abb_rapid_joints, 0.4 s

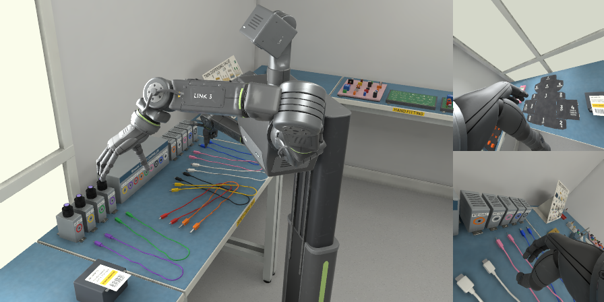R joints -26 15 66 98 4 -73 55, 91 -670 923, 8 -3 -100, -33 -94 0, 26, tips 13 20 104, 20 58 105, 5 60 104, -9 34 55, -18 33 49. L joints -25 133 40 108 101 -58 50, 518 234 1348, 0 0 -100, -100 0 0, 81, tips 13 10 103, 18 -89 104, 3 -90 105, -11 -90 102, -24 -88 86. Torso joints 882. Base. Camera 580 1213 1896, -26 -85 -46, -96 29 1
T_ROB_R: MoveAbsJ [-26.1,14.8,66.1,98.4,3.6,-72.7,55.1], vmax, fine, tool0;
T_ROB_R: g_MoveTo 26.1;
T_ROB_R: Set_thumb [13.2,20.1,103.9];
T_ROB_R: Set_index [19.6,57.8,104.6];
T_ROB_R: Set_middle [5.4,59.8,104.4];
T_ROB_R: Set_ring [-8.5,33.9,55.2];
T_ROB_R: Set_little [-17.8,32.7,49.4];
T_ROB_L: MoveAbsJ [-25.0,133.2,40.4,108.5,101.0,-58.1,50.3], vmax, fine, tool0;
T_ROB_L: g_MoveTo 80.6;
T_ROB_L: Set_thumb [12.6,10.3,103.3];
T_ROB_L: Set_index [17.8,-89.0,104.3];
T_ROB_L: Set_middle [3.4,-89.5,105.2];
T_ROB_L: Set_ring [-10.6,-90.1,102.1];
T_ROB_L: Set_little [-23.7,-87.9,85.7];
Set_torso [881.7];
Set_base [0.0,0.0,0.0];

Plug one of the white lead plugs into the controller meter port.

T_ROB_R: MoveAbsJ [-17.2,16.3,63.5,87.8,-8.5,-72.5,66.3], vmax, fine, tool0;
T_ROB_R: g_MoveTo 30.2;
T_ROB_R: Set_thumb [12.2,17.8,104.8];
T_ROB_R: Set_index [19.6,60.8,105.4];
T_ROB_R: Set_middle [5.4,60.4,105.4];
T_ROB_R: Set_ring [-8.5,33.9,56.1];
T_ROB_R: Set_little [-18.1,32.7,49.8];
Set_base [0.1,0.0,0.0];
